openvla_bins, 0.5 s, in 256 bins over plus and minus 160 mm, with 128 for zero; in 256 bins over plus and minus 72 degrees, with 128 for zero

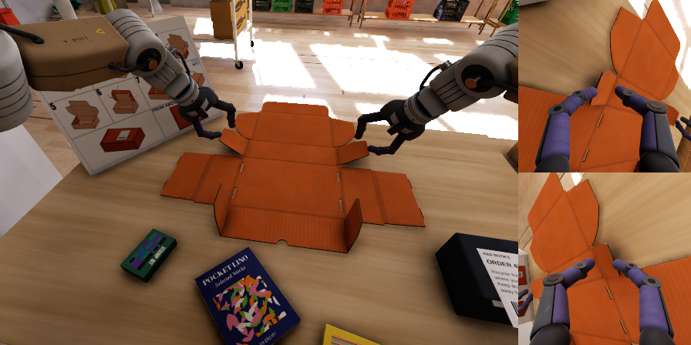R 266 -76 624, -25 28 92, 69 72 -3, 26, tips 0 -23 146, 0 20 146. L -94 -114 664, 39 35 85, 81 -57 -14, 26, tips 0 24 146, 0 -19 145. Base. Head 9 44. Camera 446, 0 -72 -70

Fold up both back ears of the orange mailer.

118 120 122 128 128 128 49 128 128 128 128 130 129 138 121 119 128 128 128 46 128 128 128 128 125 130 128 128 128 128 128
